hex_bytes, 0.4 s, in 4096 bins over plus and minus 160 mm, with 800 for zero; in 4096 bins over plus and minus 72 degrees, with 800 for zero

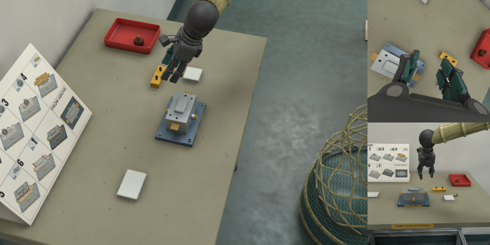R -39 976 1048, -39 92 10, 3 -9 100, 53. Camera 1132, 0 76 65, 100 0 0

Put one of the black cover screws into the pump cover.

844BBEAD48C361C653D05
